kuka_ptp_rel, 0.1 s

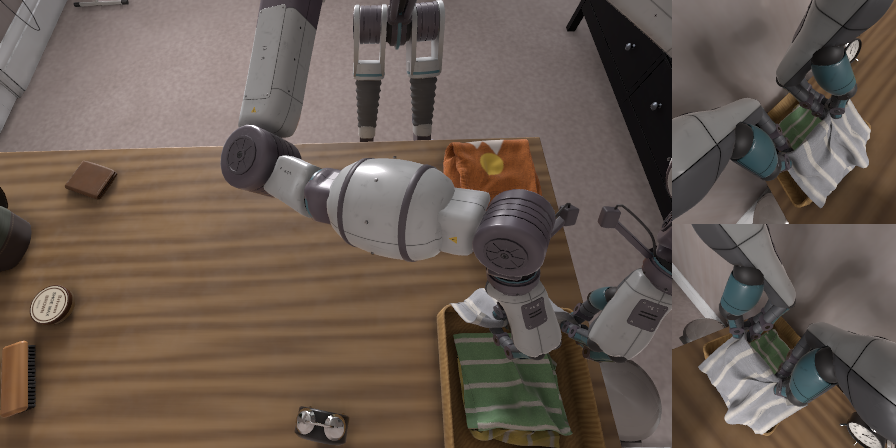R joints 92 17 -61 92 46 -87 42, 785 104 973, -12 -1 -99, 93 35 -11, 0, tips 23 42 154, 30 62 155, 4 60 153. L joints 90 49 -57 99 65 -75 24, 789 220 974, -13 1 -99, -93 35 12, 0, tips 21 -46 153, 31 -63 155, 6 -61 153. Torso joints 444. Base. Camera 889 -149 1641, -41 -5 -91, 0 100 -6

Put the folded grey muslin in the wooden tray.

R: PTP_REL {A1 0.37, A2 -0.74, A3 0.14, A4 -2.32, A5 0.54, A6 0.35, A7 -1.35}
L: PTP_REL {A1 0.48, A2 -1.14, A3 -0.13, A4 -2.13, A5 0.15, A6 -0.29, A7 -1.09}
